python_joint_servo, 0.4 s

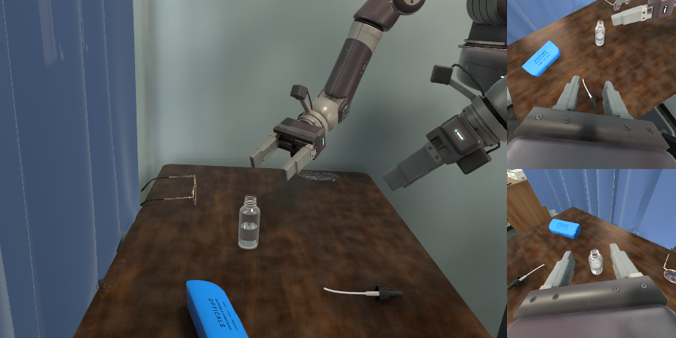R joints -16 54 59 47 140 50 10, 570 72 156, 61 69 -40, 77 -64 6, 66. L joints 36 19 56 108 121 45 -19, 392 260 210, 62 -30 -72, -60 -78 -19, 44. Torso joints 804. Camera 636 869 432, -4 -94 -34, -100 2 5
right.servo_j([-0.279, 0.941, 1.028, 0.816, 2.442, 0.874, 0.177])
right.gripper.move(0.066)
left.servo_j([0.620, 0.329, 0.979, 1.880, 2.113, 0.786, -0.338])
left.gripper.move(0.044)
torso.move(0.804)

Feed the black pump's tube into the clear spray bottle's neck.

right.servo_j([-0.319, 0.999, 1.025, 0.765, 2.582, 0.913, 0.199])
left.servo_j([0.460, 0.347, 1.132, 1.862, 2.730, 0.910, -0.156])
